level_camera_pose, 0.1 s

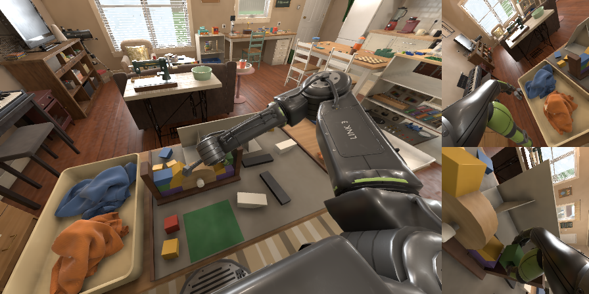R 15 459 395, 47 86 19, -39 1 92, 40, tips 15 23 124, 24 78 125, 6 77 125, -10 42 56, -22 42 51. L -482 189 36, 0 100 0, 34 0 -94, 96, tips 15 12 123, 23 -106 124, 6 -106 125, -10 -40 66, -21 -39 60. Base. Head -20 45. Camera 1385, 0 71 71, 100 0 0
R504615349547586519461501592040t500500500i500500500m500500500r500500500l500500500 L379547259500600500534500406096t500500500i500500500m500500500r500500500l500500500 B500500500 E500500

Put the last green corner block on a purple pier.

R506619349546586520460501592025t501515497i499492499m500492498r500499501 Li499500500
